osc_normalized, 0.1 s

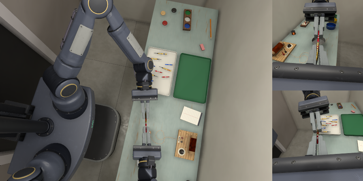R 437 87 188, -19 92 -34, 98 20 -2, 4. L 424 147 180, 25 -91 -33, -97 -24 -9, 6. Camera 395 73 982, -5 22 -98, 98 21 0

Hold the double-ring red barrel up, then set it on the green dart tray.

[0.000, 0.000, 0.000, -0.057, 0.304, -0.117, 1.00, -0.002, -0.002, -0.004, 0.007, -0.038, 0.024, 1.00]
